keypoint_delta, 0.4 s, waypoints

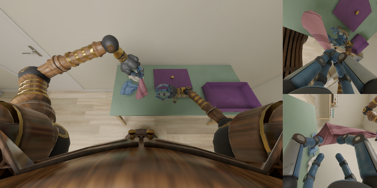R 155 799 437, -100 8 -2, -7 -71 71, 60, tips 0 -40 179, 40 0 179, 0 40 179, -40 0 179. L -11 544 438, 50 86 0, 14 -9 99, 0, tips 0 10 183, 8 -1 183, -4 -6 182, -12 5 181. Base. Head 0 62. Camera 1787, 0 89 47, 100 0 0

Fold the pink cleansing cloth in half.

R481498503504500480497492487t500498500i502500500m500502500r498500500 L500500500t500471482i461501475m504538476r535495476 E501500
